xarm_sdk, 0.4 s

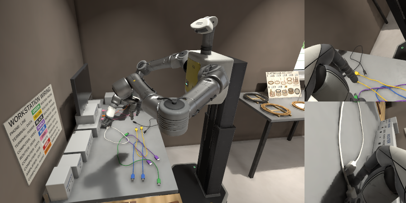R 715 -239 15, 55 -3 -84, 6 100 0, 14, tips 15 29 134, 16 72 135, 7 47 80, -11 43 71. L 486 119 282, 8 -6 -100, 57 82 0, 19, tips 15 -26 134, 16 -76 135, 7 -47 80, -11 -43 71. Base. Camera 508 990 776, -13 -90 -42, -99 13 1
right.set_servo_cartesian([714.7, -239.0, 14.9, 179.8, 33.1, 176.5])
right.set_gripper_position(115)
right.move_thumb(15.1, 29.4, 134.0)
right.move_index(15.9, 72.2, 135.4)
right.move_middle(6.9, 47.0, 80.1)
right.move_ring(-11.0, 43.3, 71.1)
left.set_servo_cartesian([485.9, 118.5, 282.4, -179.9, 5.4, 145.1])
left.set_gripper_position(155)
left.move_thumb(14.6, -26.2, 134.0)
left.move_index(16.3, -75.7, 135.5)
left.move_middle(7.0, -46.9, 80.2)
left.move_ring(-10.8, -43.3, 71.1)
base.move(0.0, 0.0, 0.0)

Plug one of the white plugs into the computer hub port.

right.set_servo_cartesian([717.8, -238.3, 15.0, 179.7, 32.9, 162.6])
right.set_gripper_position(119)
right.move_thumb(15.1, 28.7, 134.3)
right.move_index(15.7, 73.0, 135.5)
right.move_middle(6.6, 47.7, 79.5)
right.move_ring(-11.1, 43.5, 70.8)
left.set_servo_cartesian([485.5, 118.1, 282.6, -179.9, 5.4, 145.1])
left.set_gripper_position(151)
left.move_thumb(15.0, -25.5, 134.2)
left.move_index(15.8, -75.8, 135.4)
left.move_middle(6.8, -46.9, 80.1)
left.move_ring(-11.0, -43.2, 70.5)
